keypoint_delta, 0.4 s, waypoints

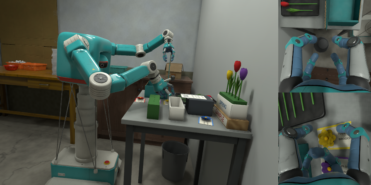R 178 234 989, 59 78 23, -72 63 -30, 9, tips 0 -40 123, 40 0 123, 0 -17 79, -40 0 123. L 229 22 1388, 4 87 -50, -80 -28 -54, 45, tips 0 29 123, 29 0 123, 0 -29 123, -29 0 123. Base. Camera 1043, 1 21 98, 100 -6 0

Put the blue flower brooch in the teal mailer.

R505514502t500500501i501500500m500500500r499500500 L500500500497499498504501502t500500501i501500500m500499500r499500500 B500500500
